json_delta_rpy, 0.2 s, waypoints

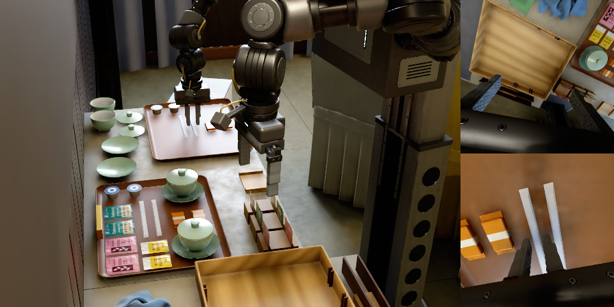R 383 -481 24, 0 0 -100, 98 -20 0, 20. L 564 386 345, 0 0 -100, 0 -100 0, 110. Base. Camera 1005 1289 949, -34 -80 -49, -92 39 0

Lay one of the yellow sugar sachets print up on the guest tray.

{"right": {"position": {"x": 1.9, "y": 34.7, "z": 31.8}, "rotation": {"roll": 0.7, "pitch": 0.1, "yaw": 0.0}}, "left": {"position": {"x": -0.2, "y": 0.4, "z": 0.1}, "rotation": {"roll": 0.0, "pitch": -0.1, "yaw": 0.0}}}
